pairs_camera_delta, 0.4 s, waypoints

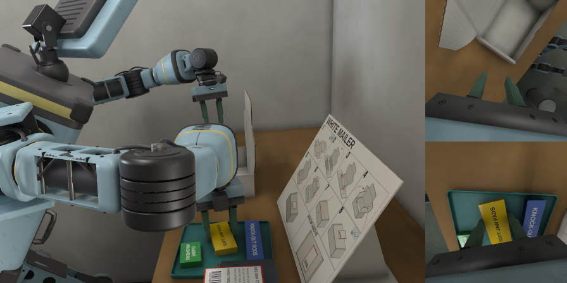R 18 206 837, 9 94 33, 98 -14 14, 48. L 4 -69 1229, 15 98 12, -93 19 -31, 40. Base. Camera 497, -9 -94 -33

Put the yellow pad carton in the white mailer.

R: position x=-4 y=-57 z=+12 rotation rx=+0.0 ry=-0.4 rz=-0.3 grip=-3 | L: position x=-1 y=+0 z=+0 grip=-1 | base forward=+0 left=+0 turn_left=+0.0
